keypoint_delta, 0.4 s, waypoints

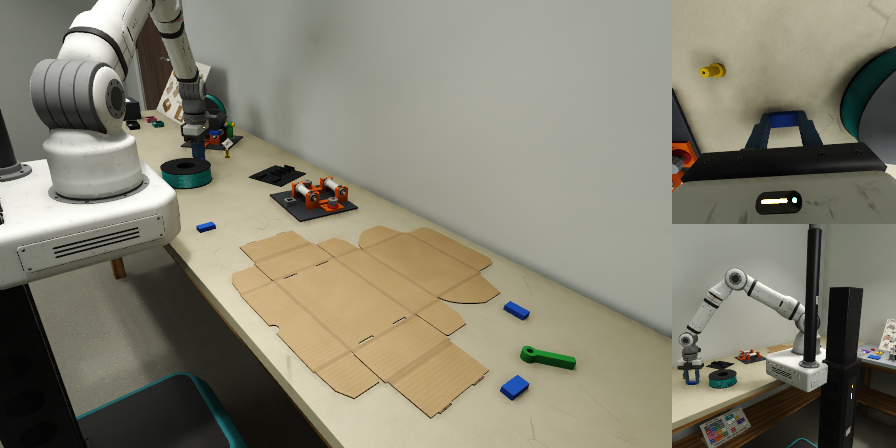R -426 460 1303, 0 100 0, -2 0 -100, 38. Base. Camera 1294, 2 46 89, 100 -5 0

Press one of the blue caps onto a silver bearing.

R500489499499501491500501511
